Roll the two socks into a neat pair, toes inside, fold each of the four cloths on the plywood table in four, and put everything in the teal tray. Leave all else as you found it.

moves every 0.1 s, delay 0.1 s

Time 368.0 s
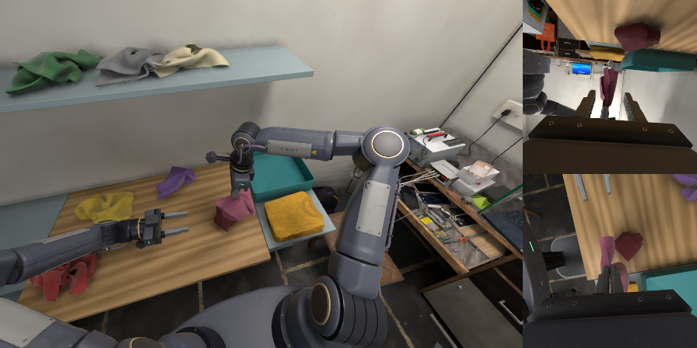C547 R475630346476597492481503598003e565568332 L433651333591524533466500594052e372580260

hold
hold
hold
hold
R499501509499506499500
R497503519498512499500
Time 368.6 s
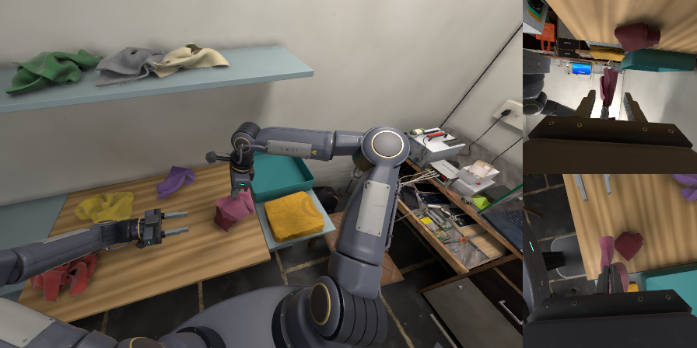C547 R475630346476597492481503598003e565568332 L433651333591524533466500594052e372580260

R497505523497515498500
R497505523497515498500
R497505522497515498500
R498505521497515499500
R498505521498515499500
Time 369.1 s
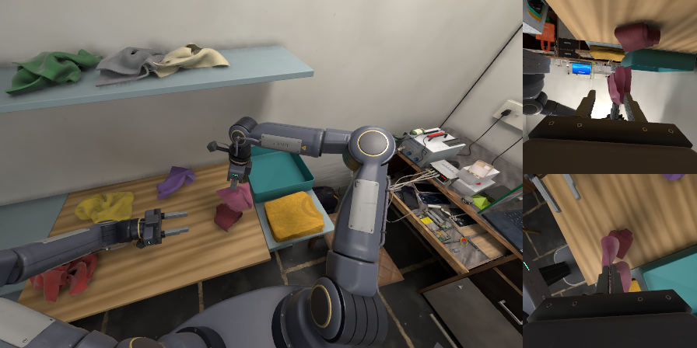C547 R473633358477597493506509599003e559570334 L433651333591524533466500594052e372580260

R498506521498514498500
R498506520497514498500
R498506519497515498500
R499506519497515498500
R499506518498515498500
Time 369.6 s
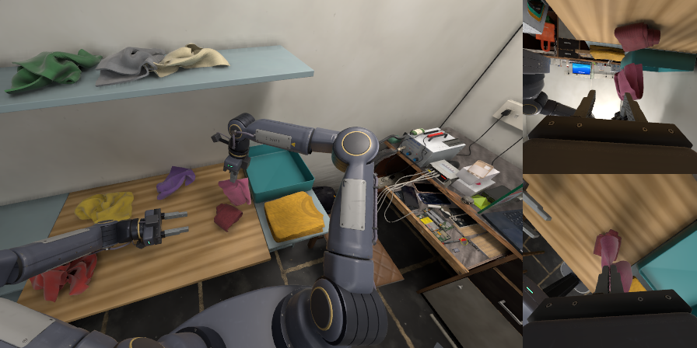C547 R471636369479597493533514594003e553573337 L433651333591524533466500594052e372580260

R499507517498514499500
R500507517498514499500
R501507517497515499500
R501507517496515499500
R502507517496515500500
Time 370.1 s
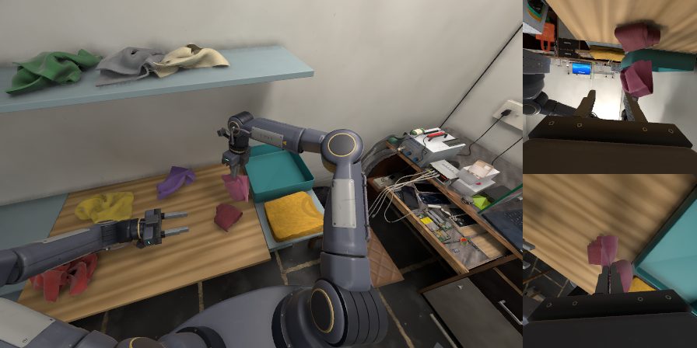C547 R470640379480598494557517581003e548576340 L433651333591524533466500594052e372580260

R503508518497515500500
R505509518497515500500
R506509517497515500500
R508509516497516501500
R508509515497515501500
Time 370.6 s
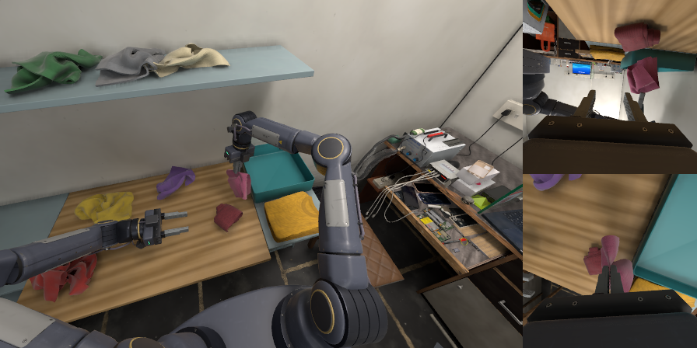C547 R472645389478597493578522558003e544582343 L433651333591524533466500594052e372580259

R510510514497515500500
R511510514496515500500
R512510512496514500500
R514510510497514501500
R518510508498509502500
